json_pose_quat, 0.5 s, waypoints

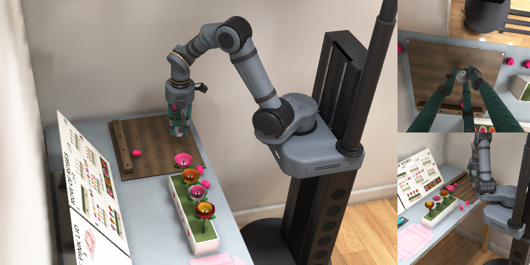R 422 -167 79, 0 -1 -100, -77 64 0, 36. Base. Camera 821 1331 1332, -23 -74 -63, -96 27 5
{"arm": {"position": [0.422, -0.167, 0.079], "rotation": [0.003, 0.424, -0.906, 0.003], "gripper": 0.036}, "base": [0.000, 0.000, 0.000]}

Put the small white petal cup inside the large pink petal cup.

{"arm": {"position": [0.451, -0.042, 0.168], "rotation": [0.005, 0.424, -0.905, 0.000], "gripper": 0.031}}
